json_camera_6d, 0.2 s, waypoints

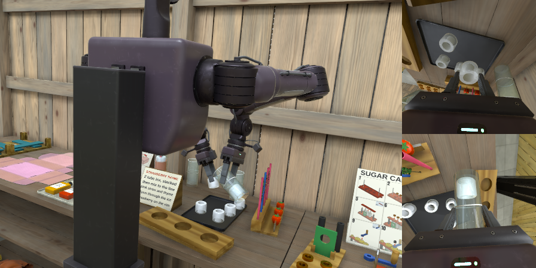R 96 173 1137, -26 96 -5, -50 -18 -85, 59. L 53 190 1332, 33 94 -7, 35 -6 94, 42. Base. Camera 570, 7 -98 -19
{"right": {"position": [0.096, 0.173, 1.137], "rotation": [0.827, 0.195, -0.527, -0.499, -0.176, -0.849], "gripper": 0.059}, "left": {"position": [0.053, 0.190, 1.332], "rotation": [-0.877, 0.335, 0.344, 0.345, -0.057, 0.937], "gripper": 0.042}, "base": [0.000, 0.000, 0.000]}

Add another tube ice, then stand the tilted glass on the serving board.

{"right": {"position": [0.096, 0.172, 1.136], "rotation": [0.828, 0.193, -0.527, -0.499, -0.176, -0.848], "gripper": 0.047}, "left": {"position": [0.049, 0.164, 1.312], "rotation": [-0.825, 0.464, 0.322, 0.364, 0.001, 0.931], "gripper": 0.033}, "base": [0.000, 0.000, 0.000]}
